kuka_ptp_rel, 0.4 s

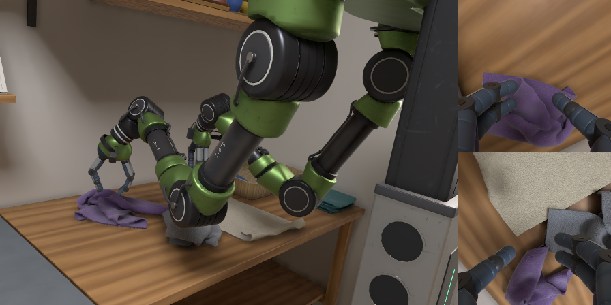R joints -14 20 109 -24 -88 -150, 614 -138 159, 12 0 -99, -92 39 -11, 45, tips 0 -31 145, 12 31 146, -12 31 146. L joints -15 28 91 -36 -94 -126, 653 139 125, 5 0 -100, 66 75 4, 40, tips 0 29 146, 12 -28 147, -12 -28 147. Torso joints 588. Base. Camera -288 762 533, 63 -74 -23, -73 -67 13

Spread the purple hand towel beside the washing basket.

R: PTP_REL {A1 5.78, A2 3.01, A3 -4.96, A4 7.00, A5 6.69, A6 -7.86}
R: GRIP(41.3)
R: SET_thumb({thumb_x 0.0, thumb_y 0.8, thumb_z 0.1})
R: SET_index({index_x 0.0, index_y -1.9, index_z -0.1})
R: SET_middle({middle_x 0.0, middle_y -1.9, middle_z -0.1})
L: PTP_REL {A1 -5.12, A2 3.27, A3 -9.08, A4 -4.00, A5 -7.55, A6 16.26}
L: GRIP(40.2)
